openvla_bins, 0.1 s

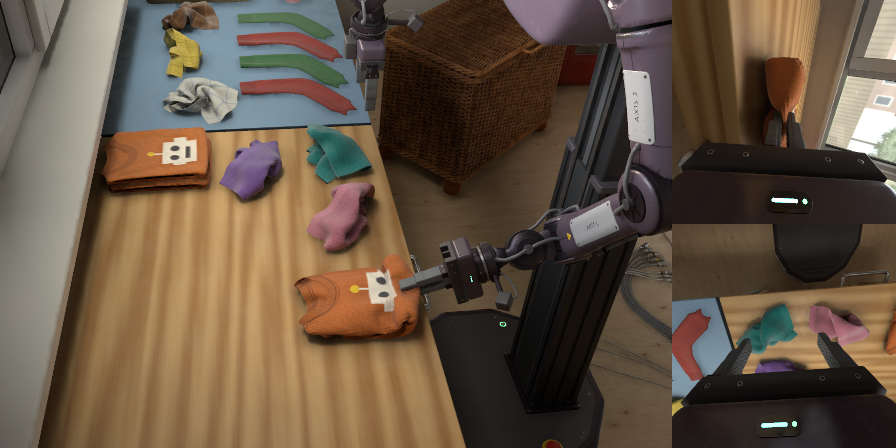R 58 -264 1479, -3 76 65, 13 65 -75, 96. L 123 110 1283, -94 31 10, -30 -69 -65, 7. Base. Camera 1717, 3 -76 -65

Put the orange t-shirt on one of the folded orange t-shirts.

128 128 128 128 128 128 221 133 130 131 128 125 131 10 128 128 128
